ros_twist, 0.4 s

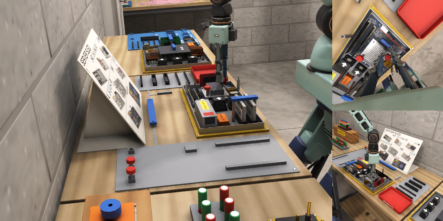R 332 -198 75, 0 0 -100, -54 -84 0, 29. Base. Camera 633 1080 511, -7 -92 -40, -99 10 -6

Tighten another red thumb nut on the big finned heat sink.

twist: {linear: {x: -0.001, y: 0.000, z: 0.000}, angular: {x: 0.01, y: -0.01, z: 2.18}}
gripper: {position: 0.029}
cmd_vel: {linear: {x: 0.000, y: 0.000}, angular: {z: 0.000}}
